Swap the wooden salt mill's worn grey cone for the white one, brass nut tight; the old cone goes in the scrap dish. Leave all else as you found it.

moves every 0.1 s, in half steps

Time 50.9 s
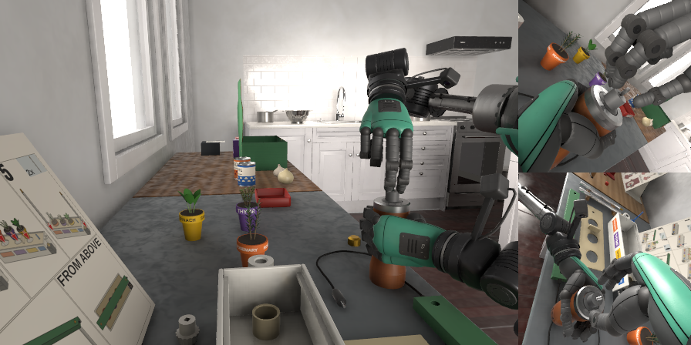C512 R556533384499600496471496405039t515520624i524574625m506573625r490540566l479539559e606498478 L559549393512504599599500488009t516466622i521438624m504447623r488441622l473435608e634576287

R502518499498500501500t500507499i500497499m500497499r500500498l500500499
R502520499t500503500i500497500m500497500r500499500l500500501
R500518500t500507500i500492500m500491500l500500501
R500510500t500509501i500490501m500489501r500500501
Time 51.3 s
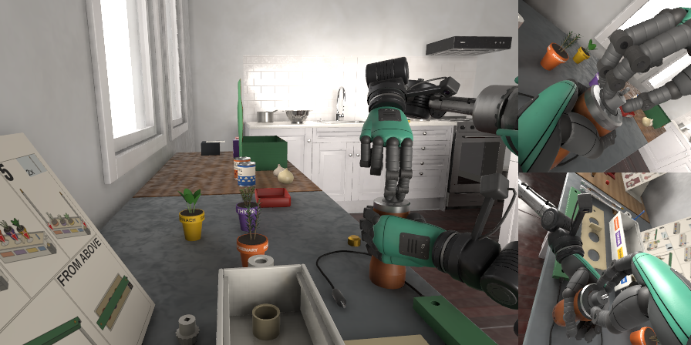C512 R557536384498600495471495405030t515525624i524570625m506569625r490540566l479539560e607499479 L559549393512504599599500488009t516466622i521438624m504447623r488441622l473435608e634576287

Rt500507500m500493500
Rt500504499i500498499m500498499r500501499l500500499
Rt501509497i499496498m500495497r500500497l500500497
Rm500495498
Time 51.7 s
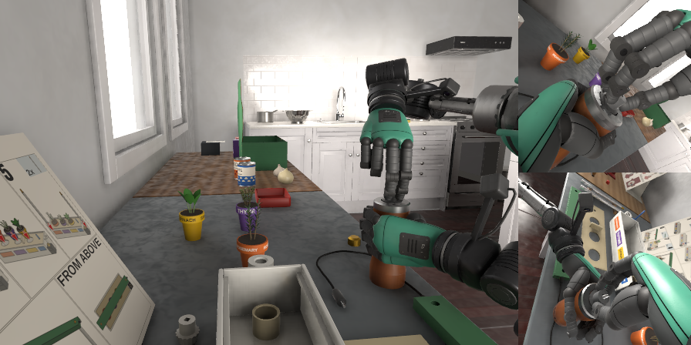C512 R557537384498600495471495405015t516532624i523562624m506562625r490540564l479539558e607500479 L559549393512504599599500488009t516466622i521438624m504447623r488441622l473435608e634576287

R500494500r500500497l501500497
R500484500r500500497l501501498
R500474500502500499500r500500497l501501498
R500466500t500508498r500500497l500500498
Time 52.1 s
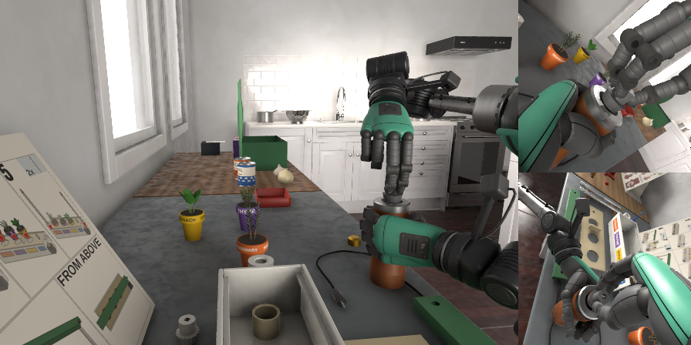C512 R557533384499600496471495405015t516532623i523562624m506562625r490540561l479540555e607499479 L559549393512504599599500488009t516466622i521438624m504447623r488441622l473435608e634576287

R500456500i500497499m500495498r500500497l500500498
R497446507500504500500l500500498
R487458536500512500500t500508498i500496499r500501497l500500498
R474486572500520500500l500501498
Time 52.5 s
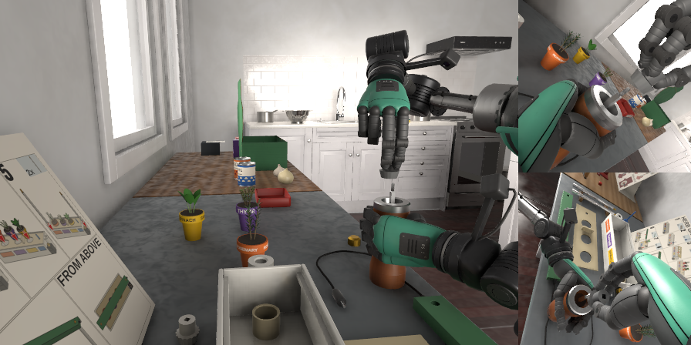C512 R555525388498600496466496406014t515532624i524561624m506562625r491540558l479540553e607497479 L559549393512504599599500488009t516466622i521438624m504447623r488441622l473435608e634576287

R465510596500526500500t500509497m499494498e556514534
R462522603500530500500t500510497r499501499l500501499
R461526601500530500500t501511497i499496499l500501499
R461528601500530500500i499495499m500493498r499502499
